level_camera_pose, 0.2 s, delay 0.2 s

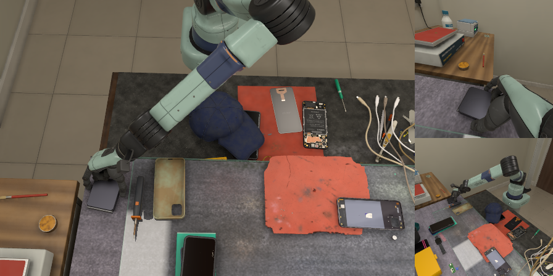R -264 965 321, -10 88 -47, -98 0 21, 53, tips 15 0 125, 15 93 125, 6 44 66, -9 40 58, -22 42 52. Camera 975, 0 90 44, 100 0 0
R434741330490588453402500521053t500500500i500500500m500500500r500500500l500500500

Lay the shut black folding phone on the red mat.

R434741330490589456402500521052t501501500m500500508r500500506l500497505
